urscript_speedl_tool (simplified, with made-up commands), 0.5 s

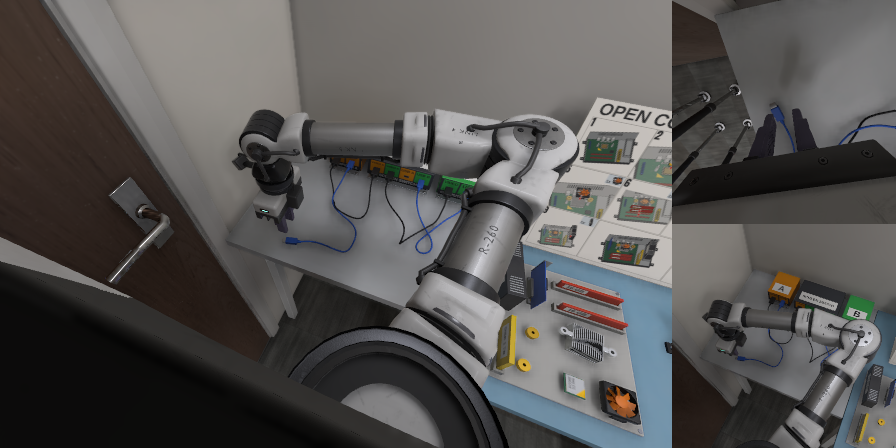R -109 516 378, 0 100 1, 32 -1 95, 24. Camera 574, 0 81 58, 100 0 0

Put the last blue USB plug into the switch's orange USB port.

speedl(in_tool([-0.010, -0.011, 0.021, 0.00, -0.01, -0.03]), a=5)
rq_move(199)
